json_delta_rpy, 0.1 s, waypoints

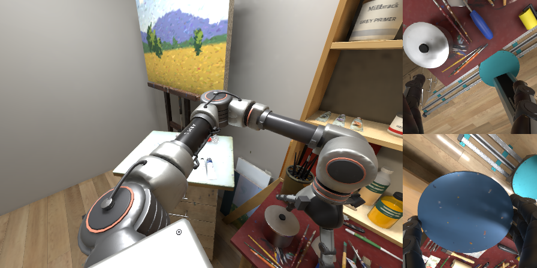R 413 -480 995, 0 0 -100, -78 62 0, 126, tips 0 -80 142, 23 63 147, 0 65 146, -23 62 147. L 440 140 1006, 0 0 -100, -50 -87 0, 126, tips 0 75 145, 23 -102 130, 0 -74 147, -23 -102 130. Base. Head 60 28. Camera 95 80 1417, 44 76 -47, 87 -50 0

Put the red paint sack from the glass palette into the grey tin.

{"right": {"position": {"x": 0.2, "y": 0.2, "z": -0.8}, "rotation": {"roll": 0.0, "pitch": 0.2, "yaw": -0.2}, "grip": 0.89, "thumb": {"thumb_x": 0.0, "thumb_y": 24.5, "thumb_z": 8.2}, "index": {"index_x": 0.0, "index_y": -13.7, "index_z": 2.0}, "middle": {"middle_x": 0.0, "middle_y": -18.8, "middle_z": 2.6}, "ring": {"ring_x": 0.0, "ring_y": -14.5, "ring_z": 1.7}}, "left": {"position": {"x": 0.7, "y": -0.9, "z": -0.6}, "rotation": {"roll": -0.4, "pitch": -0.6, "yaw": -0.3}, "grip": 0.99, "thumb": {"thumb_x": 0.0, "thumb_y": -0.4, "thumb_z": -0.1}, "index": {"index_x": 0.0, "index_y": -0.1, "index_z": -0.1}, "middle": {"middle_x": 0.0, "middle_y": 0.8, "middle_z": 0.2}, "ring": {"ring_x": 0.0, "ring_y": -0.1, "ring_z": -0.1}}, "base": {"forward": -19.3, "left": 90.6, "turn_left": 0.7}, "head": {"pan": -0.8, "tilt": 0.2}}
